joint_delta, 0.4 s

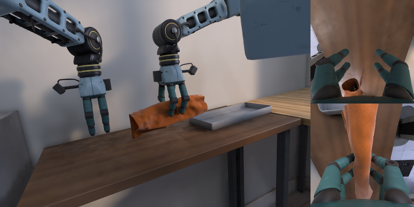R joints 101 11 -111 97 -80 70 90, 411 19 93, 0 0 -100, -99 15 0, 16, tips 19 -16 130, 19 16 130, -19 15 131, -19 -15 130. L joints 102 51 -116 102 -86 72 38, 475 232 86, 0 0 -100, 98 -19 0, 59, tips 19 38 131, 19 -38 131, -19 -38 131, -19 38 131. Torso joints 642. Base. Camera -17 326 216, 85 -49 -18, -51 -85 -11

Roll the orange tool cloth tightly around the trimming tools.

R478460503412507508459485t500504499i500495499m500494498r500504499 L483468509465501500330491t500495500i500505500m500508500r500495500 B500500500
